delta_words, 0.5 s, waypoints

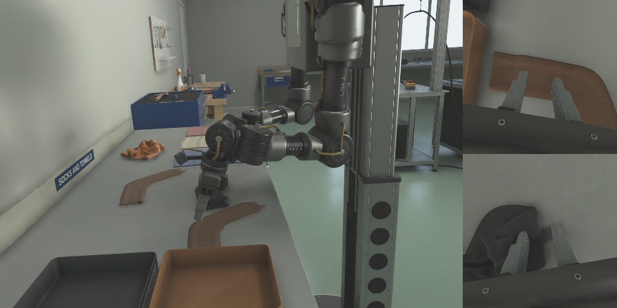R -74 477 1378, -33 94 -3, 50 20 84, 32. L -104 406 909, -34 94 -2, -4 0 100, 35. Base. Camera 1321, -1 27 96, 100 5 0

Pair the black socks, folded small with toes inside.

R left 1 down 7 tipaway 0 L right 0
